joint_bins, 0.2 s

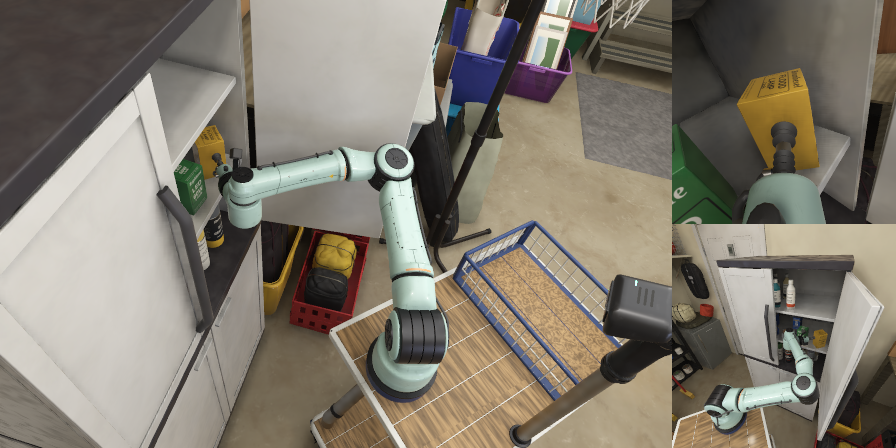R joints 119 74 97 111 19 -85 89, 461 -703 1219, -3 -100 -3, -100 3 0, 40. Camera 727 200 2093, -39 -50 -77, -86 50 10

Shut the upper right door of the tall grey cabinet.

140 120 141 140 149 130 122 255
